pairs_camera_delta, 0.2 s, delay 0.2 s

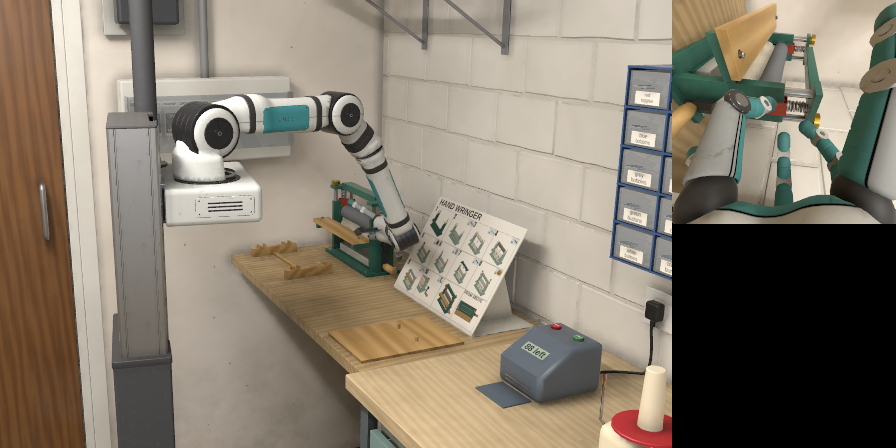R 142 -8 2360, -16 -16 97, 75 -67 1, 40, tips 0 -28 147, 112 -37 129, 16 23 146, -17 22 146, -113 -37 129. Base. Camera 1598, 1 -97 -25

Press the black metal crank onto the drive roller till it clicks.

position x=-18 y=-38 z=-55 rotation rx=-5.8 ry=+0.0 rz=-1.0 grip=+1 index index_x=+0 index_y=+0 index_z=+0 middle middle_x=+0 middle_y=+0 middle_z=+0 ring ring_x=+0 ring_y=+0 ring_z=+0 little little_x=+1 little_y=+0 little_z=+1 | base forward=+0 left=+0 turn_left=+0.0
